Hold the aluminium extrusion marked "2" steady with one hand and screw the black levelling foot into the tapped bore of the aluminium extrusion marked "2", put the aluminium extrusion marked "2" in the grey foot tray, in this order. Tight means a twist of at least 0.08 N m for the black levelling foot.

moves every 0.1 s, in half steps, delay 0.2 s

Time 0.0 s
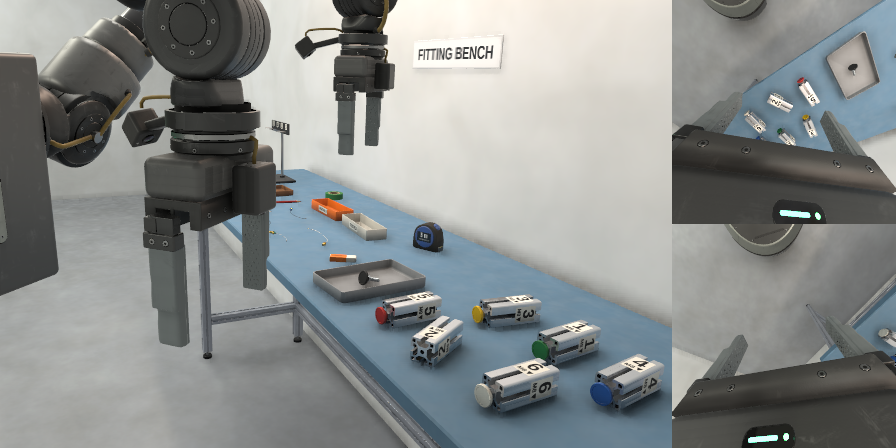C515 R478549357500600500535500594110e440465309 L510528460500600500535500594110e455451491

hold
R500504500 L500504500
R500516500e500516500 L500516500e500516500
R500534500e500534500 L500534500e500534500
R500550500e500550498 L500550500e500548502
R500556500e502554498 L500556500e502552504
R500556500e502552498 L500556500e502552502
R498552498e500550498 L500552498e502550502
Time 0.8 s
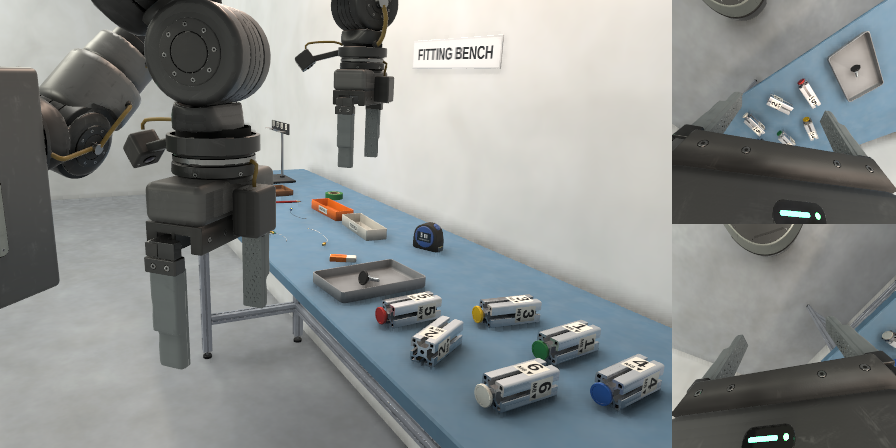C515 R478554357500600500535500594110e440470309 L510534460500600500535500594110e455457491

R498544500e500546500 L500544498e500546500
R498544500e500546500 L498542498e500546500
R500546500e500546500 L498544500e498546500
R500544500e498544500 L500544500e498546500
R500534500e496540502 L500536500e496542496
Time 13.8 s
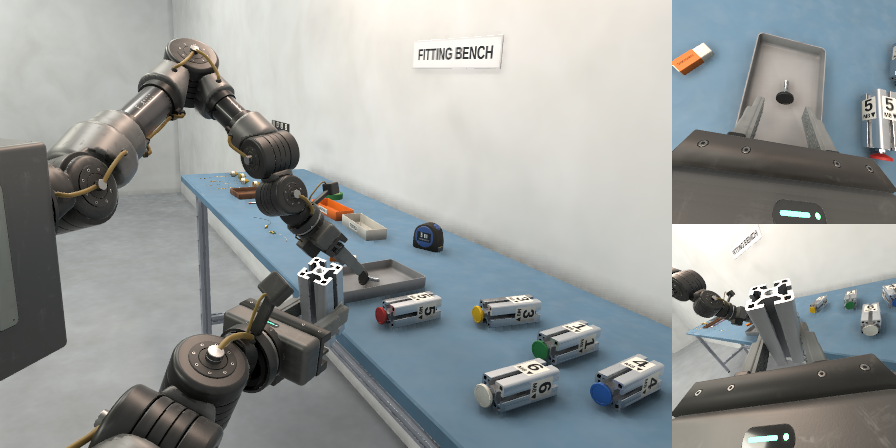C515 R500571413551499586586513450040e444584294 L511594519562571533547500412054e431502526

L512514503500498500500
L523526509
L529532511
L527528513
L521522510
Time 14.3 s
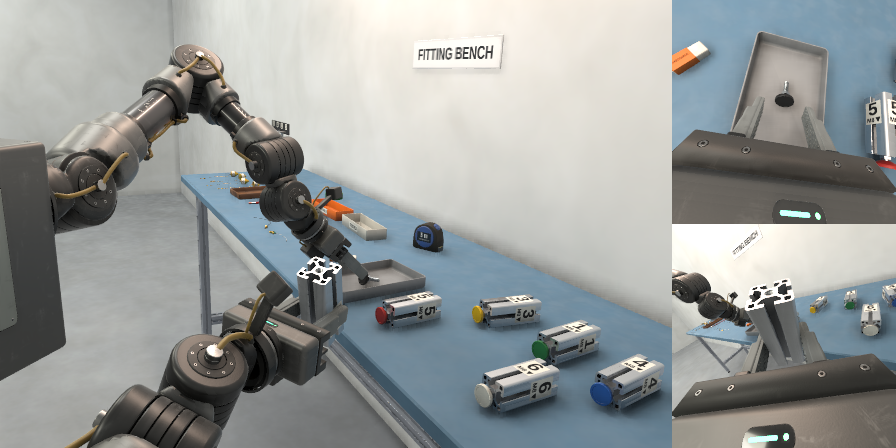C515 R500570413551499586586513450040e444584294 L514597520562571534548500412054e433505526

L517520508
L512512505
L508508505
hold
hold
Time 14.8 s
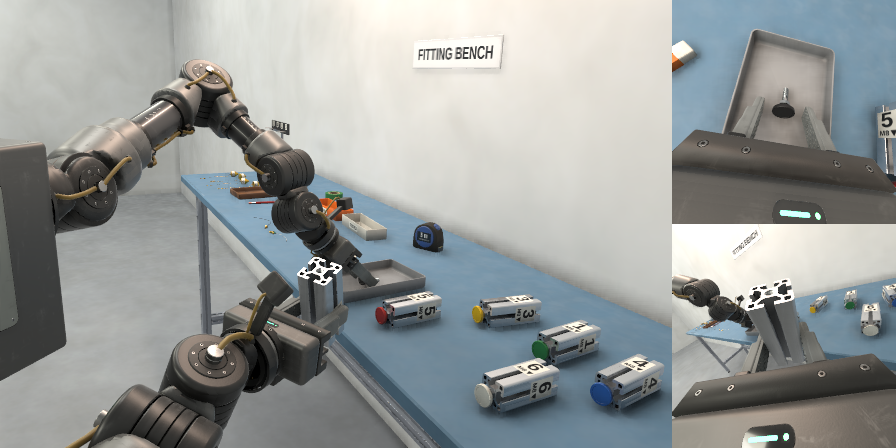C515 R500571413551499586586513450040e444584294 L518602522562571534548500412054e436511528

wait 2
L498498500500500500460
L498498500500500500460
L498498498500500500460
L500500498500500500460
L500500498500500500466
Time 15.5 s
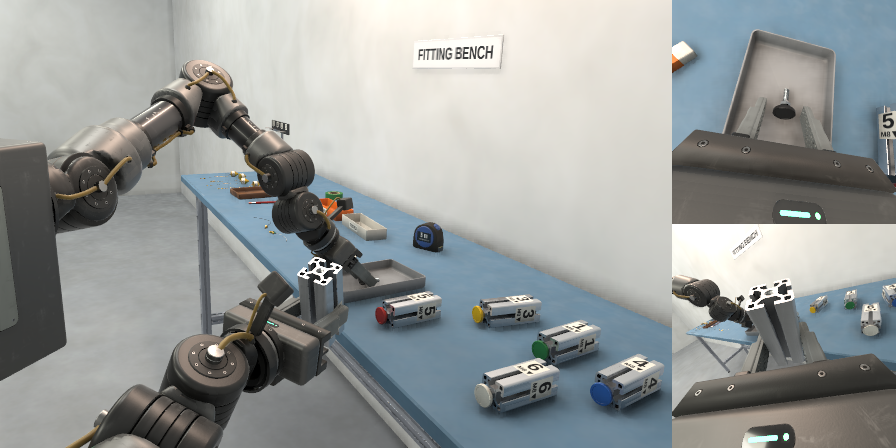C515 R500571413551499586586513450040e444584294 L518602522562571534548500412041e436512528

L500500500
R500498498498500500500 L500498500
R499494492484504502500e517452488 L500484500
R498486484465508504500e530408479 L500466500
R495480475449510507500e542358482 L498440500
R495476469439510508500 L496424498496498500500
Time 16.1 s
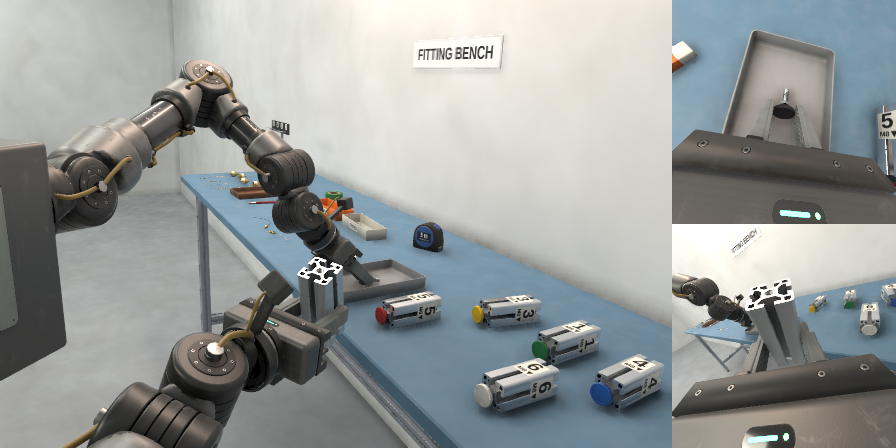C515 R500571412551502586585511449040e445582293 L519602522562571534548500412028e436511528

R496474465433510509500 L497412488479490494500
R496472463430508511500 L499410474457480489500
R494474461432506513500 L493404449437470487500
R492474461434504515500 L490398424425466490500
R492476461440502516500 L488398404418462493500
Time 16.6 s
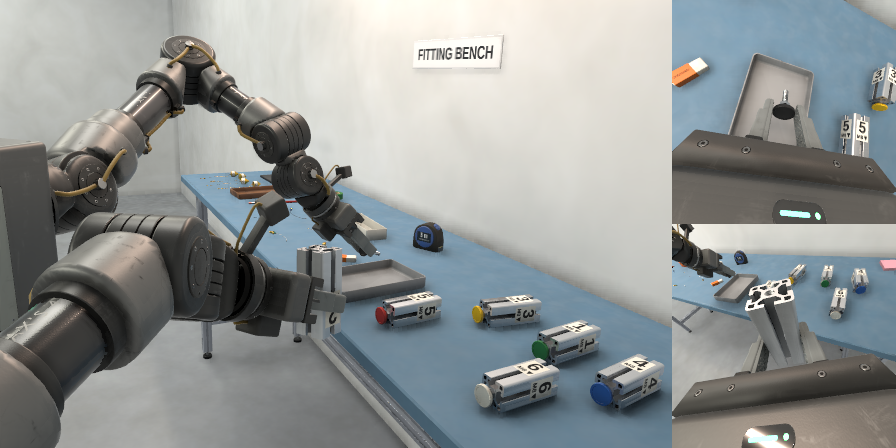C515 R499565405556544571581490442040e453542294 L518584520562573529553487416029e428500525

R491478467448502515500 L487406394418460497500
R494484477462500512500 L486414386417458503500
R498490486475500507500 L485420380417460509500e479484492
R499496492487500505500 L483422375418460513500
L484426372420460518500
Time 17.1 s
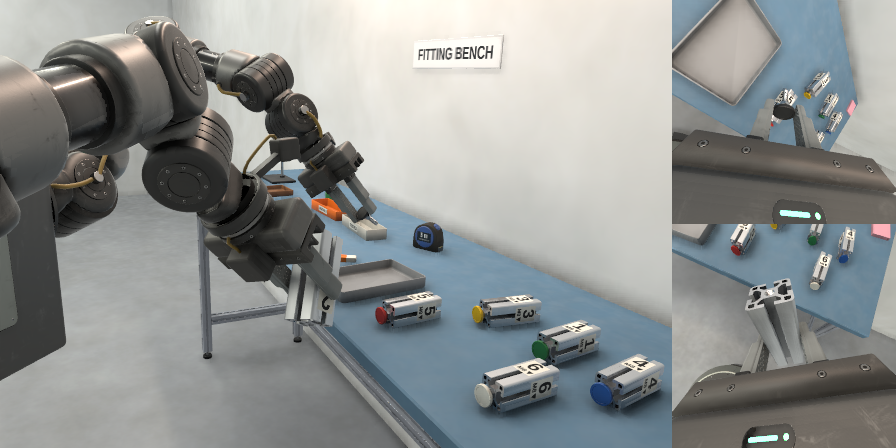C515 R497560397550576542582473449040e451511309 L515562498562579499572443461028e417492523

L482432371421460524500
L480438369420460530500
L480442367424462536500
L479446363425462540500e534504500
L477452361427464544500e542508499
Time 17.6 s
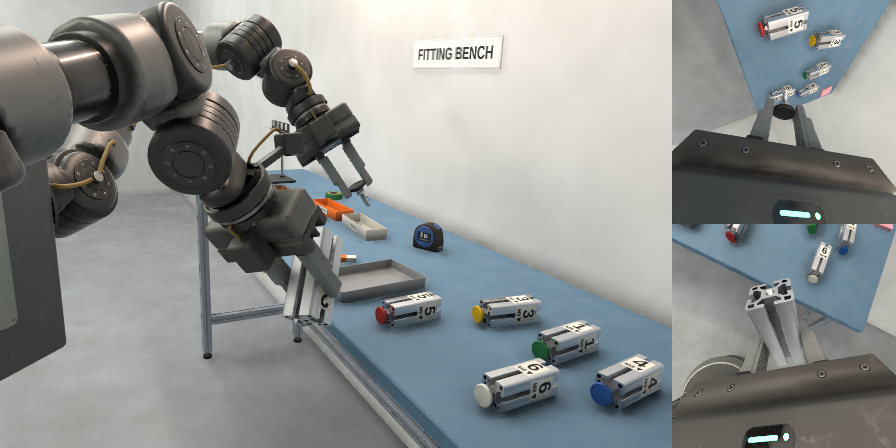C515 R497560396549579537583472451040e450508312 L511544468555577467583451526028e417491522

L475460359428466549500e550514499
L473470358430468553500e561516498
L473482360434470555500
R500498500 L473496372442474554500
L477508393450480549500
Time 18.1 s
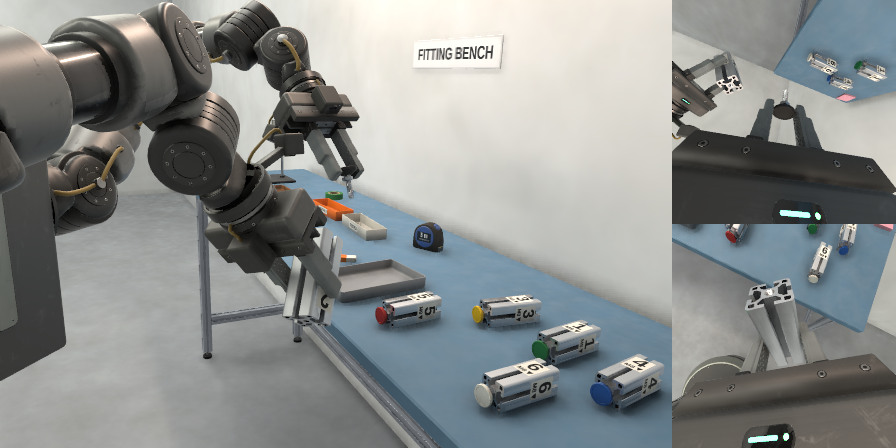C515 R497560396549579538583472451040e450508312 L505534436542568440576510564028e427492521

L482514424464486536500
L487514452475492523500
L494508479487496513500
L497504492
hold
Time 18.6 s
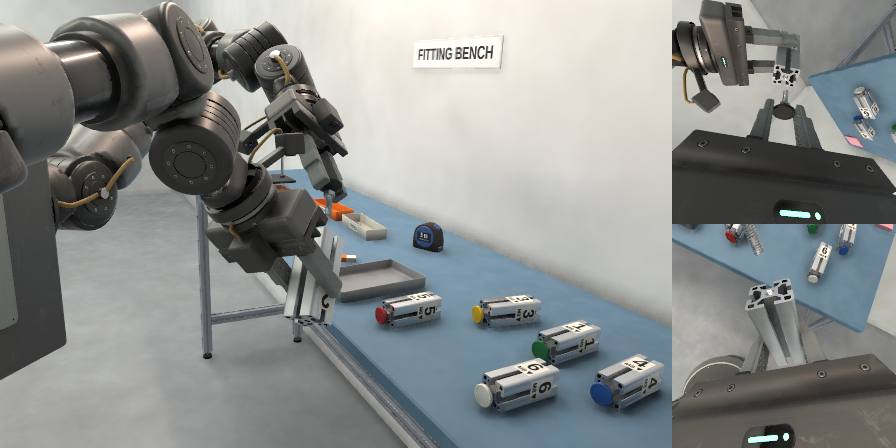C515 R497560396549579538583473451040e450508312 L500535413531557423554556563028e440494518

hold
hold
L501506494502502500500
L499512490506504503500
L500516486508506505500
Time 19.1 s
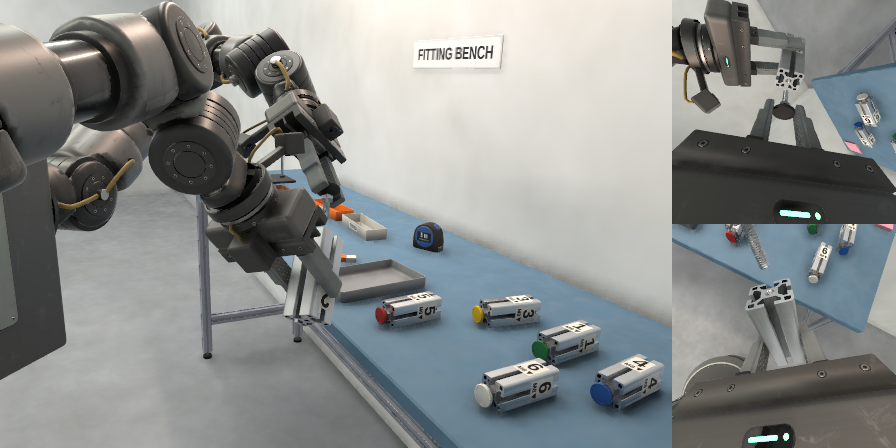C515 R497560396549579538583472451040e450508312 L500536412530555422552559562028e441495518

L498516486507506507500
hold
L498504498
hold
hold
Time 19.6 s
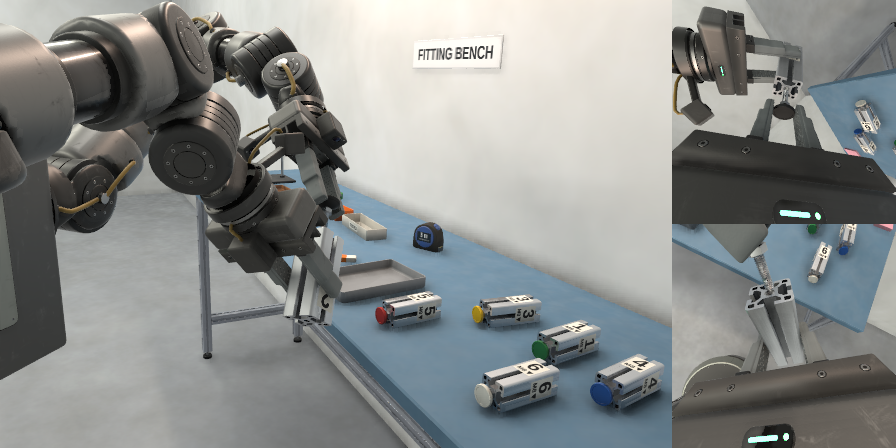C515 R497560396549579538583473451040e450508312 L500539410525560424552558562028e444491514

hold
hold
L498500500502502500500
L498500500502504502500
L498502498
L498504496
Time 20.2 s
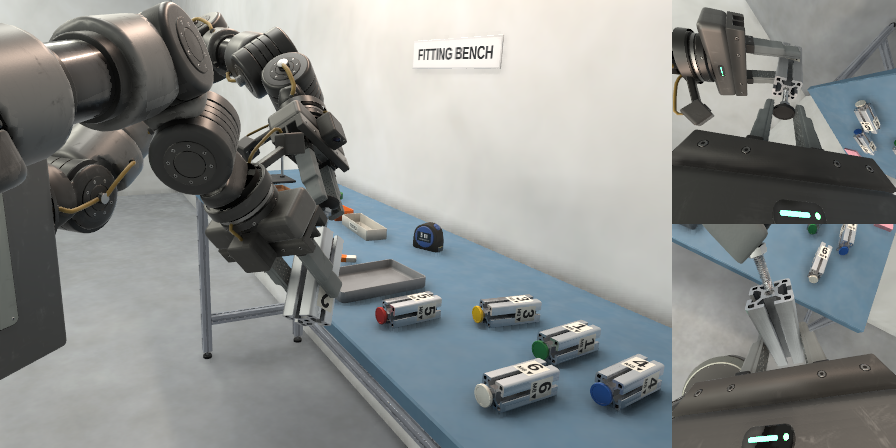C515 R497560396549579538583472451040e450508312 L499539410524560424553558562028e444491514

L498504496
L498504496
L498504496
L498504496500502498500
L498502496499512490500
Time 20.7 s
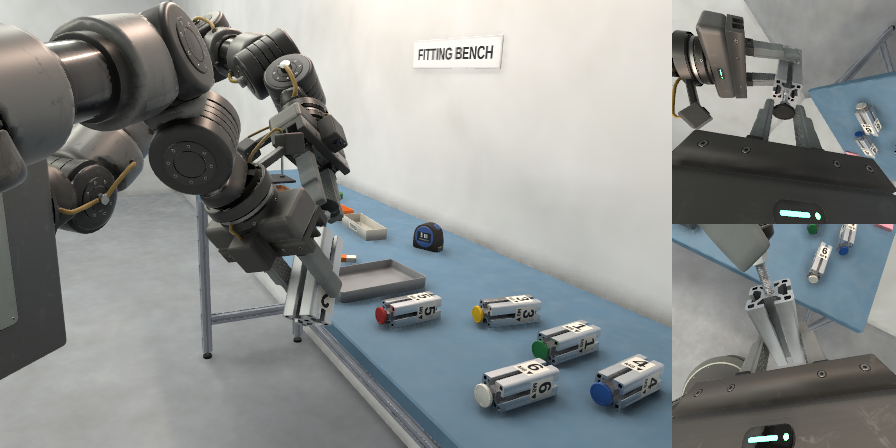C515 R497560396549579537583472451040e450508312 L499540409522560424553558562028e444491514

L498502496498524480500
L498502498497532474500
L498502498495534471500
L498502498495536471500
L498502498495536471500
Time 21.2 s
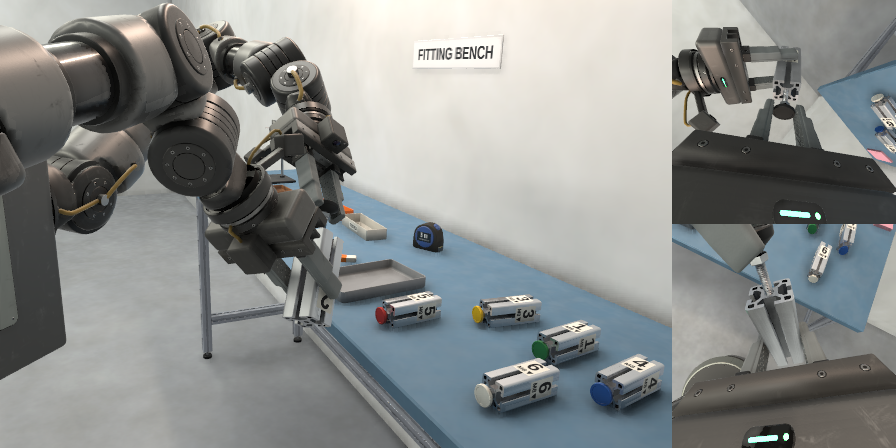C515 R497560396549579538583472451040e450508311 L499540409518556419569552551028e446494515

L498502496495536471500
L498502496495534471500
L498502498497534472500
L496502498497534472500
L496502498495534471500
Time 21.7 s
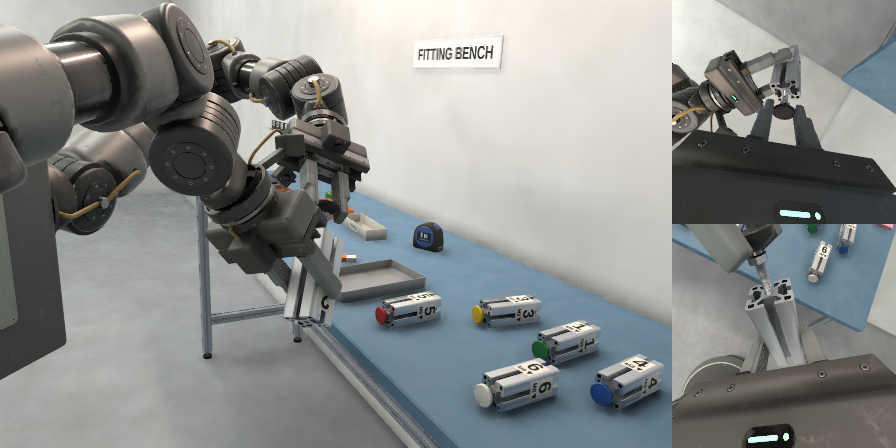C515 R497560396549579537583472451040e450508311 L499540409506549413590535526028e449501518

L498502496495534469500
L498502496495534469500
L498502496497534472500
L498502496497534472500
L496502498497534470500
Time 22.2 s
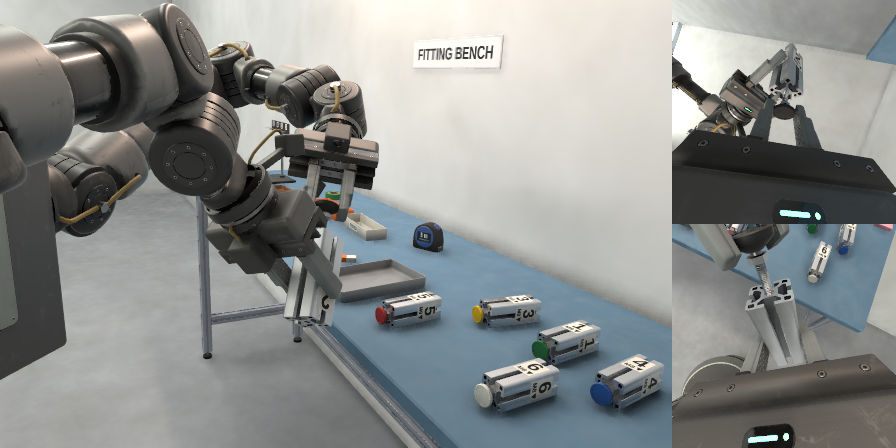C515 R497560396549579537583472451040e450508311 L499540409492546411599513497028e453502516

L496502498495534469500
L498502498495534471500
L498502496495534471500
L498502496497534470500
L496502496497534470500
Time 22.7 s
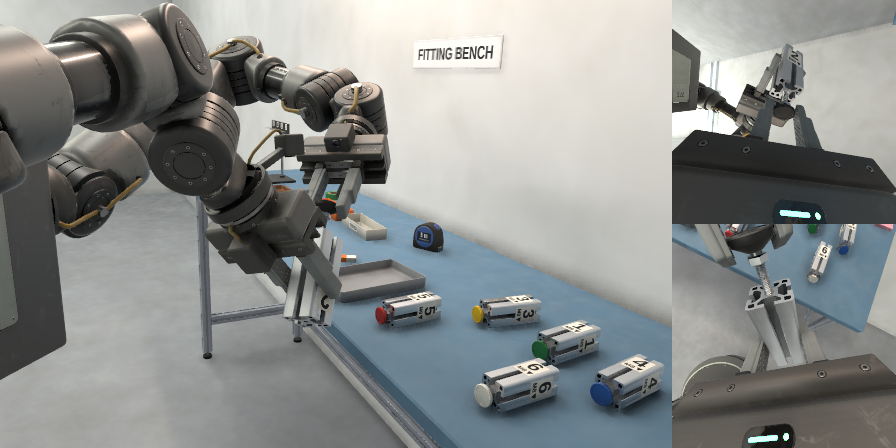C515 R497560396549579537583472451040e450508311 L499540409477545414595490469028e458500512

L496502498495534469500
L498504498495534471500
L498504498495534471500
L498502498495534471500
L498502496495534469500
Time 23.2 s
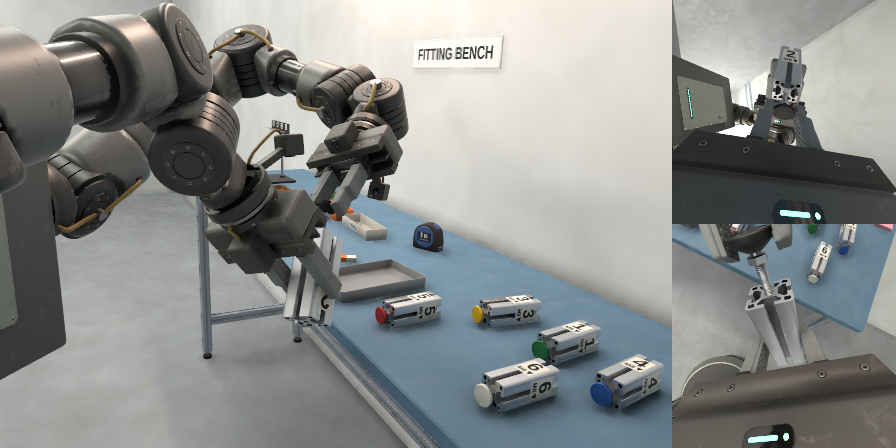C515 R497560396549579537583472451040e450508311 L498540409465549420577467446028e462496506

L496502496495536469500
L498502496497534472500
L498504498495534471500
L498504498495534471500
L498504498495534469500
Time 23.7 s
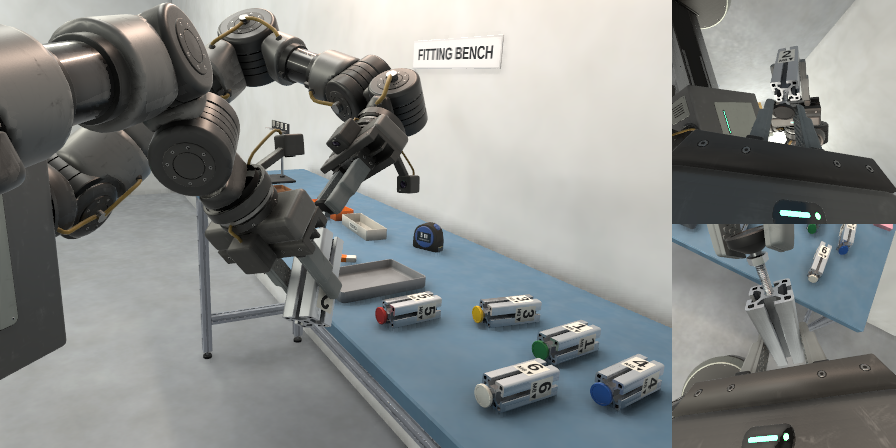C515 R497560396549579537583472451040e450508311 L498540409455555430550450429028e466491498

L498502498497532472500
L498500498498522482500
L498496500
L500496504
L499494506
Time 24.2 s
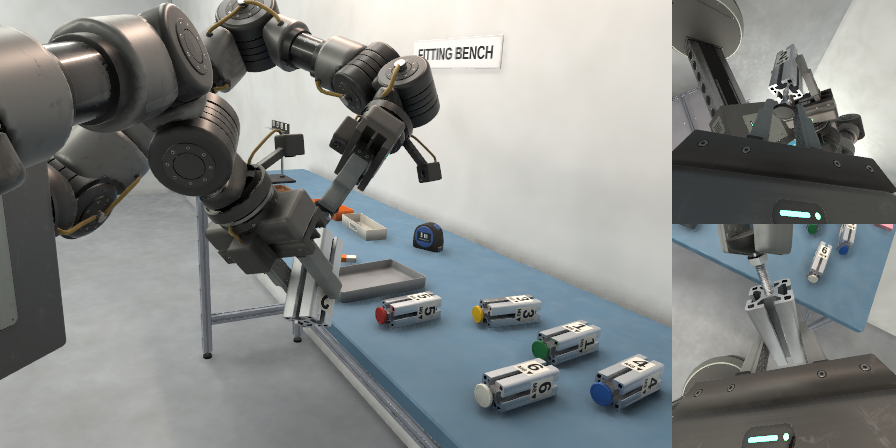C515 R497560396549579538583473451040e450508311 L498540409451562439521440423028e467485489

hold
hold
hold
hold
hold
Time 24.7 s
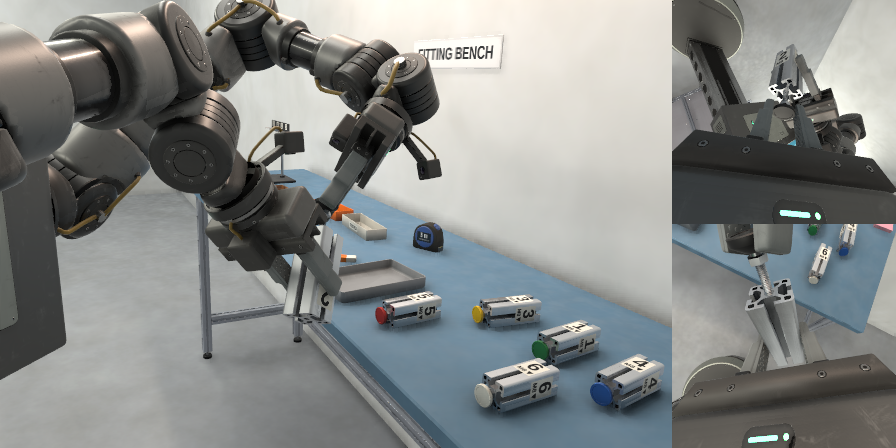C515 R497559397549579538583472451040e450508312 L498539410451562439521440423028e467485489

L500500500500500500515
L500502498502496502514
L500502496515478514500
L498502498529456529500
L498500498543436545500
L498500500549422554500
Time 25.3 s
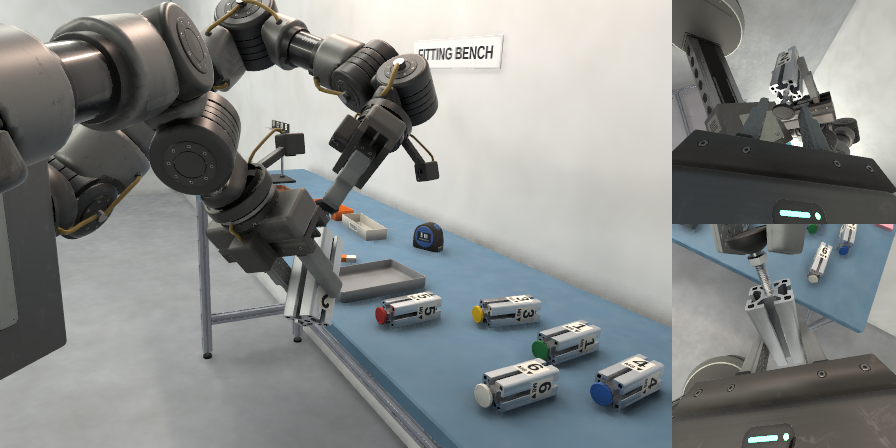C515 R497560396549579537583473451040e450508312 L498540409453563438530446422042e466484490

L500498498550416558500e475488511
L500500500548412559500
L500500500544410559500
L500500500542408559500
L500498500540408559500
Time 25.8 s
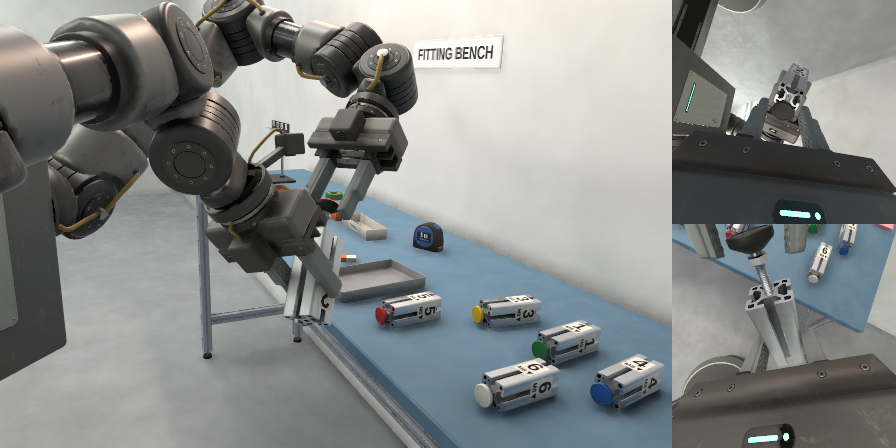C515 R497560396549579538583472451040e450508312 L498540409465569437588501452042e461483493

L500498500536408560500
L500498498532404560500
L500500500528404559500
L500500500522414553500
L500500500517426544500
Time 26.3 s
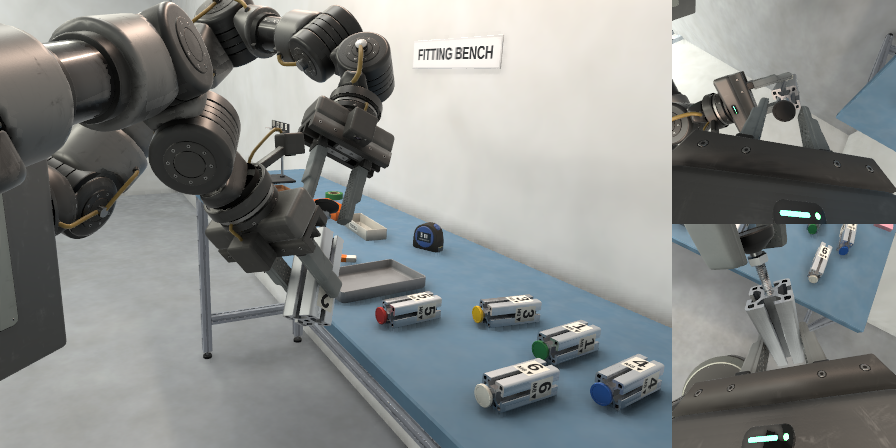C515 R497560396549579538583472451040e450508312 L499540409479575437581549532042e458483497

L500500500511446531500
L500498500506464521500
L500498500503482510500
hold
hold
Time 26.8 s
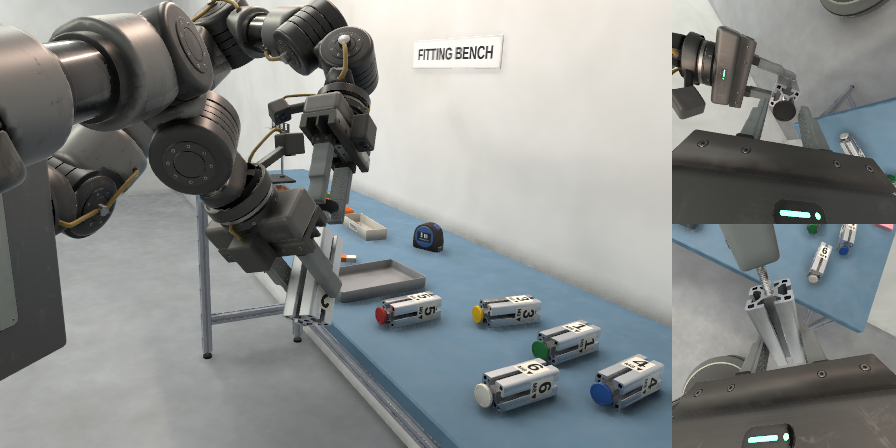C515 R497560396549579538583472451040e450508312 L499540409488577437539562568042e456484500

hold
hold
L498500500500500500484
hold
hold
hold
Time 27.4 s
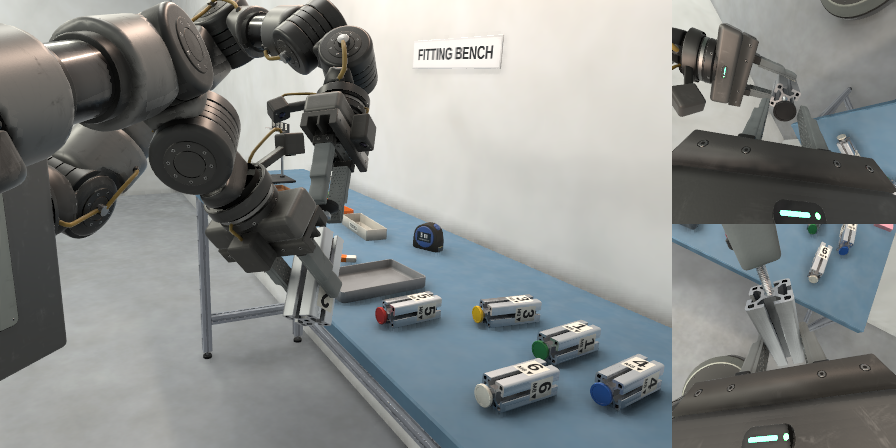C515 R497560396549579538583472451040e450508312 L499540409489577437537562569033e456484500

L498498500498506496500
L500500500495536471496
L500500498490570445500
L498500498486592426500
L498498498486596422500
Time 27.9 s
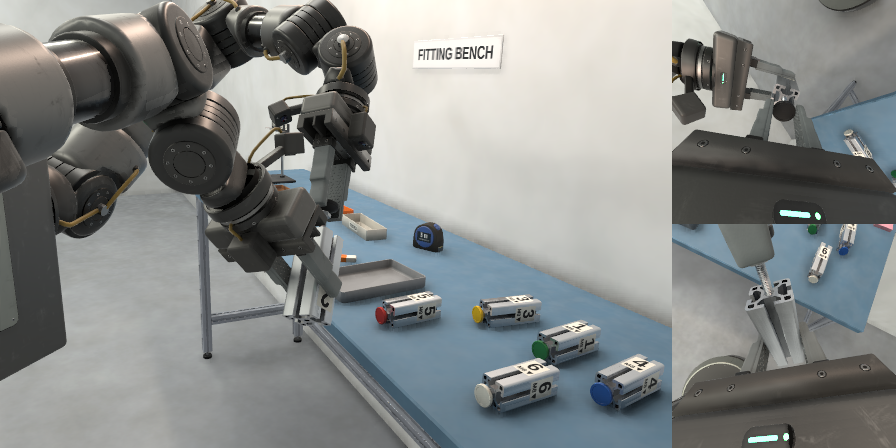C515 R497560396549579538583472451040e450508312 L499540409489577437553558561029e455484500

L498498500486598420500
L498500500486598420500e488478485
L500500500484598420500
L500500500486596420500
L500500498486596420500
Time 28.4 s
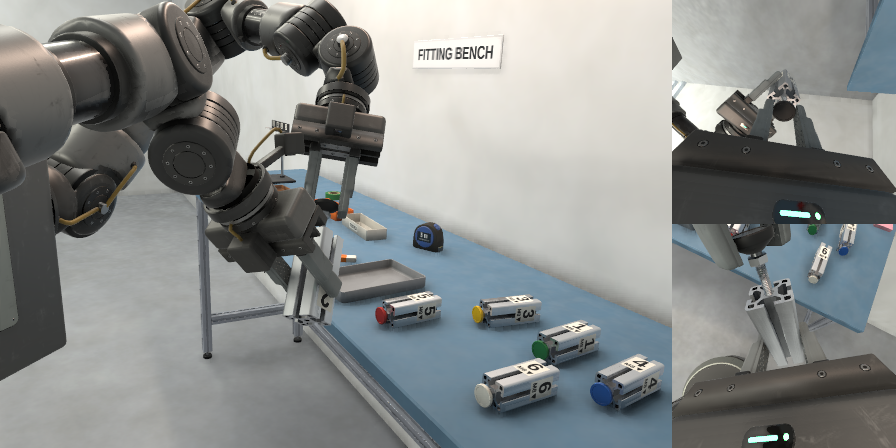C515 R497560396549579538583473451040e450508311 L499540409488577437599507490029e453480498

L498500498486598420500e496494496
L498500498484598420500
L500500500484596420500e502504504
L500500500484596420500
L500500500486596420500e500498500
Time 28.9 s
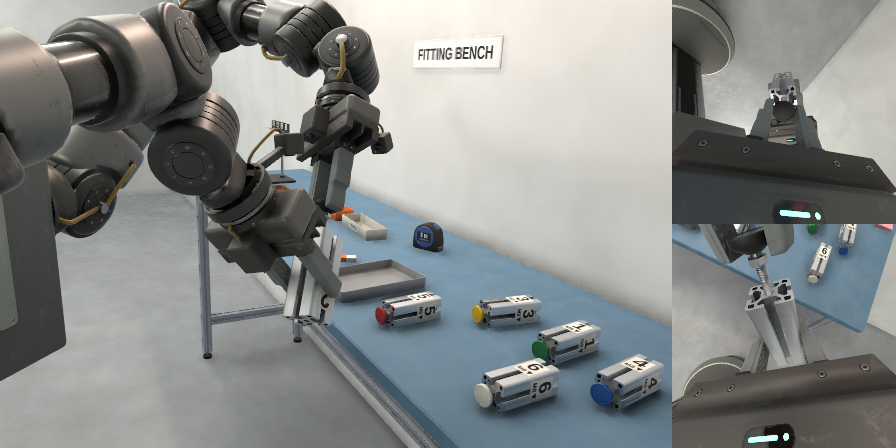C515 R497560396549579538583473451040e450508311 L499540409488577437547449428029e452477496

L500500498486596420500e502502502
L500498498484598420500
L500500500484598420500e502504502
L500500500484598420500
L498500498486596420500e498498498
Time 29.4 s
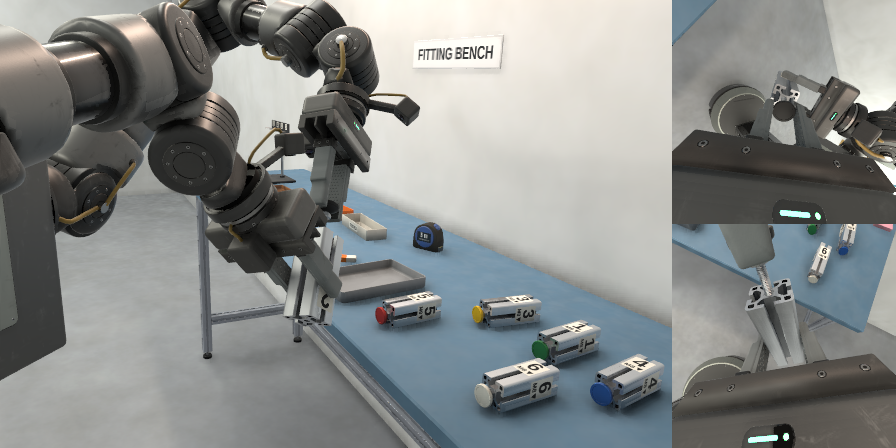C515 R497560396549579538583473451040e450508311 L499540409488577437448441438029e452477496

L498498498486596420500e500502500
L498498498486596420500
L500500498484598420500e504504504
L500500500484598420500
L500500500484598420500e500500500
